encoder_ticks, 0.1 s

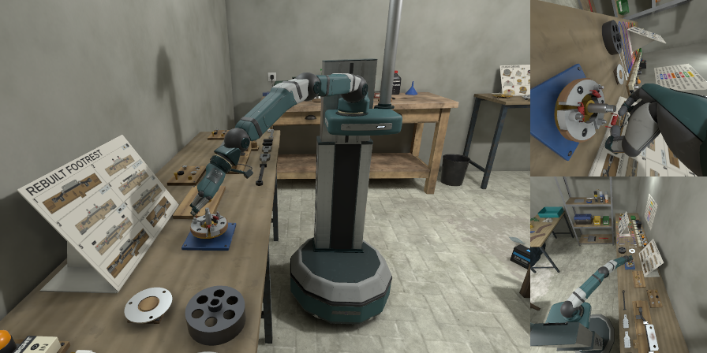R joints 39 76 39 13 -48, 700 -541 87, 1 -59 -81, 100 -5 5, 14, tips 16 27 107, 17 66 108, 6 45 63. Torso joints 699. Base. Camera 1444 -266 508, -92 -9 -39, -8 100 -4
2494,2914,2494,2193,1505,14,16,27,107,17,66,108,6,45,63,699,0,0,2048

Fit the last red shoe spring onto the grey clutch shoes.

2494,2938,2474,2190,1505,0,16,32,105,18,61,105,6,45,63,699,0,0,2048
